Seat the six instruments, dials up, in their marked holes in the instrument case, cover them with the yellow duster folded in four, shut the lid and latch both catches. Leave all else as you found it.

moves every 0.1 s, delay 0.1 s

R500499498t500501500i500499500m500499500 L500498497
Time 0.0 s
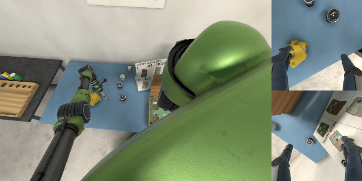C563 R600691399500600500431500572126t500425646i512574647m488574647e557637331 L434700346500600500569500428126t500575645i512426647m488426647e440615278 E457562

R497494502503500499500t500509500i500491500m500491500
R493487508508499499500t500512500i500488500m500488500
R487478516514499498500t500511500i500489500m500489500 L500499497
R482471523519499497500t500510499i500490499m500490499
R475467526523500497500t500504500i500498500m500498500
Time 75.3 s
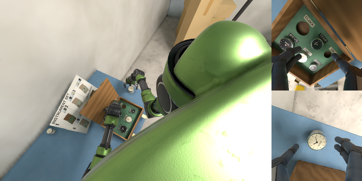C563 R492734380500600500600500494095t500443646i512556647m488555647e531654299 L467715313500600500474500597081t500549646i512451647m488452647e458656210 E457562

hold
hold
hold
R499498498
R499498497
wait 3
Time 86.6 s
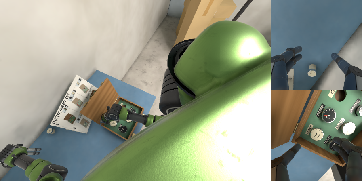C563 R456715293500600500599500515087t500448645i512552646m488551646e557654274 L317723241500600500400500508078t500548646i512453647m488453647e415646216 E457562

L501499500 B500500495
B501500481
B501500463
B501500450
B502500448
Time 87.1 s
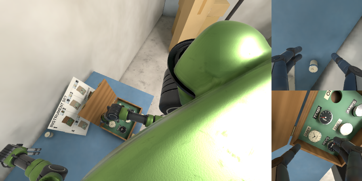C563 R456715293500600500599500515087t500448645i512552646m488551646e559654274 L318724242500600500400500508078t500548646i512453647m488453647e415646218 E457562

B502500457
B501499473
hold
hold
hold
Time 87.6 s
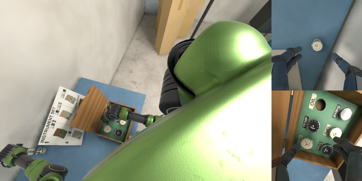C563 R456715293500600500599500515087t500448645i512552646m488551646e557654273 L317723241500600500400500508078t500548646i512453647m488453647e415646215 E457562

hold
hold
hold
hold
hold
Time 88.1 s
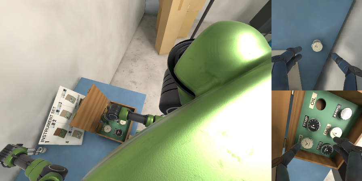C563 R456715293500600500599500515087t500448645i512552646m488551646e557654274 L317724241500600500400500508078t500548646i512453647m488453647e415646216 E457562

hold
L501509499
L501518499
L501526498
L501526499
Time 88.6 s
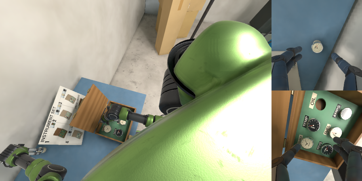C563 R456715293500600500599500515087t500448645i512552646m488551646e557654274 L317727241500600500400500508078t500548646i512453647m488453647e414645216 E457562

L501519499
hold
L501503499
hold
hold
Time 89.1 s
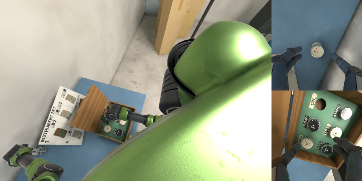C563 R456715293500600500599500515087t500448645i512552646m488551646e558654274 L317734241500600500400500508078t500548646i512453647m488453647e411643217 E457562

hold
hold
hold
L502498500
hold
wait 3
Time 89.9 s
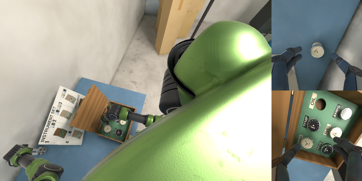C563 R456715293500600500599500515087t500448645i512552646m488551646e557654274 L318734241500600500400500508078t500548646i512453647m488453647e411644217 E457562

L501503501t500496500i500505500m500505500
L502509502
L502514502t500496500i500505500m500505500
L502517502t500496500i500505500m500505500
L501515501t500496500i500505500m500505500
L501511501t500495500i500505500m500505500
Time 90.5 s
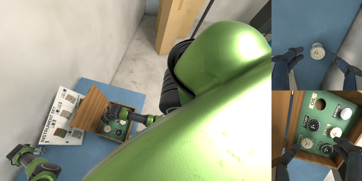C563 R456715293500600500599500515087t500448645i512552646m488551646e557654274 L318738241500600500400500508067t500543646i512459647m488459647e407641218 E457562

L502506500t500495500i500505500m500505500
Lt500495500i500505500m500505500
Lt500495500i500505500m500505500
Lt500495500i500505500m500505500
Lt500495500i500505500m500505500
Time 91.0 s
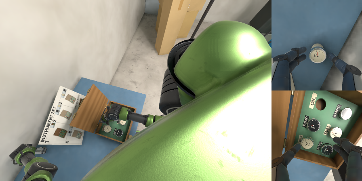C563 R456715293500600500599500515087t500448645i512552646m488551646e558654274 L318741242500600500400500508054t500537646i512466647m488466647e406640219 E457562

Lt500495500i500505500m500505500
Lt500494500i500505500m500505500
Lt500494500i500505500m500505500
Lt500494500i500505500m500505500
Lt500494500i500505500m500505500
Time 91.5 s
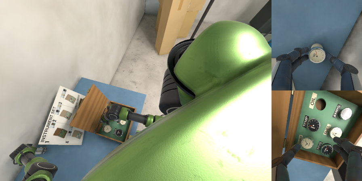C563 R456715293500600500599500515087t500448645i512552646m488551646e558654274 L318741242500600500400500508041t500530646i512472647m488472647e406640219 E457562

Lt500500499i500501500m500502500
Lt500489497i500508498m500507498
Lt500479492i500516495m500515495
Lt500471489i500522493m500521493
R506498502501495499500 L501494500t500473489
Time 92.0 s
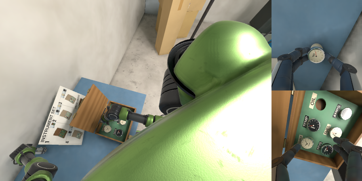C563 R456715293500600500599500515087t500448645i512552646m488551646e558654274 L318741242500600500400500508035t500526645i512473647m488475646e406640219 E457562

R514495505503487497500 L501486500i500523492m500521493
R524491509506477496500 L501472499
R534488514508467494500 L503454498t500475490
R540487516510460494500 L513446493500500499500
R542488518510456494500 L527447484501499497500
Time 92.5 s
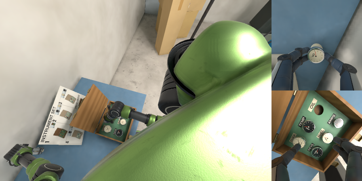C563 R466712297505599509588492546087t500448645i512552646m488551647e561653271 L319729241500600500400500508034t500525645i512473647m488475646e415645216 E457562

R541489518510455495500 L542456477501499495500
R539491518510454495500 L553464475502499494500
R537493518510454496500 L560470478501500494500
R535496518511454496500 L564474482501500495500
R533497518511455496500 L566476487500501496500
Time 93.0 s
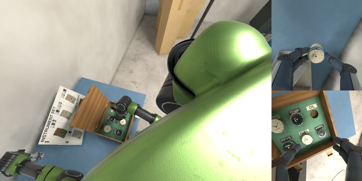C563 R481708306498597526542477588087t500448645i512552646m488551647e564651264 L339714233506600502400506507034t500525645i512473647m488475646e436654209 E457562

R532499518511455495500 L568477492500501497500
R530499518511455494500 L569478497499502497500
R528501517511455493500 L569480501499502497500
R526501516511455492500 L569481504499502498500
R523501516511455491500 L569483507499503498500
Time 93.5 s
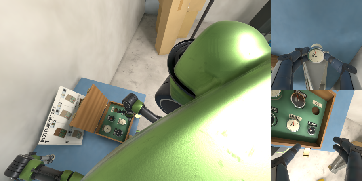C563 R491708313486593535486463592087t500448645i512552646m488551647e566649258 L363706231509600501401509509034t500525645i512473647m488475646e455656204 E457562

R522501515511456489500 L570485510499503499500
R519501515510456488500 L569486513498504499500
R517500515510456486500 L569487515498505499500
R515499514509456485500 L568488518499505499500
R514498513508457484500 L567490520499505499500
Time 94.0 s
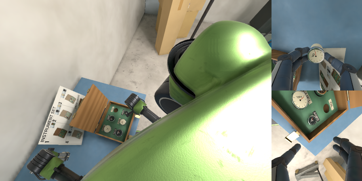C563 R500708320477590536425460553087t500448645i512552646m488551647e567648255 L394699237509600498402510515034t500525645i512473647m488475646e478653189 E457562

R513497512507457483500 L566492523499506499500
R512495512507457482500 L565495525499507499500
R511494511506457481500 L564497529499507498500
R510493511506458481500 L562500533500508498500
R510492510505458481500 L560503537500509498500
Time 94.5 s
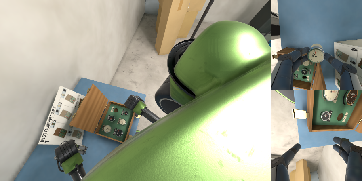C563 R504707325479593530402479495087t500448645i512552646m488551647e568648256 L421697248510599496403511524034t500525645i512473647m488475646e474649172 E457562

R510491510505458481500 L556508542501510498500
R510490510505457481500 L551511548501511498500
R511490510505457481500 L544515553502512498500
R511489510504458481500 L538517558502513498500
R511488510504458480500 L532519562503512499500
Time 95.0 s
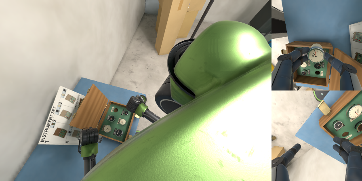C563 R509703329487596525422506438087t500448645i512552646m488551647e572645254 L441701268510599495409512539034t500525645i512473647m488475646e459653178 E457562

R511487510504458480500 L528519564503512500500
R511488509504461482500 L524519565503511501500
R509490507503467485500 L521517566503511502500
R507493505502476489500 L519516567503510503500
L518515567503510504500
